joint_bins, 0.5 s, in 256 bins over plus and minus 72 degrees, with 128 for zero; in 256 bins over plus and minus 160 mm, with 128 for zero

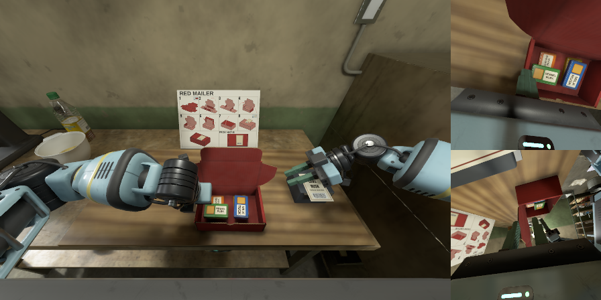R joints 91 68 -89 108 -47 53 -70, 426 -210 1037, 1 80 -59, -100 2 1, 26. L joints 86 31 -83 130 -122 100 -86, 371 92 993, 34 0 -94, -1 -100 -1, 0. Torso joints 496. Base. Head 0 42. Camera 125 0 1427, 74 0 -67, 0 -100 0

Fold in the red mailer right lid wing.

127 118 129 110 140 133 116 21 128 128 128 128 128 128 128 10 128 128 128 128 128 128
